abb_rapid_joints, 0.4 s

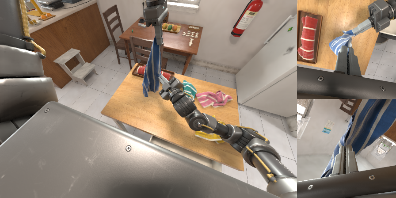R joints 46 16 -83 120 28 -48 -13, 504 104 1123, 70 70 -11, -55 44 -71, 2. L joints 139 18 -129 93 -52 49 -100, 542 144 1293, 0 -21 -98, -100 -1 0, 2. Torso joints 838. Base. Camera 115 26 1520, 50 20 -84, 37 -93 0
T_ROB_R: MoveAbsJ [45.9,16.2,-83.0,119.6,27.5,-48.4,-12.6], vmax, fine, tool0;
T_ROB_R: g_MoveTo 1.9;
T_ROB_L: MoveAbsJ [139.2,17.9,-128.8,92.6,-51.6,48.7,-100.3], vmax, fine, tool0;
T_ROB_L: g_MoveTo 1.9;
Set_torso [837.6];
Set_base [0.0,0.0,0.0];

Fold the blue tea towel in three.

T_ROB_R: MoveAbsJ [53.7,20.8,-81.4,121.4,10.5,-51.1,8.6], vmax, fine, tool0;
T_ROB_R: g_MoveTo 0.2;
T_ROB_L: MoveAbsJ [139.2,17.5,-130.5,91.6,-51.0,49.2,-106.4], vmax, fine, tool0;
T_ROB_L: g_MoveTo 1.7;
Set_base [-0.1,0.0,0.0];
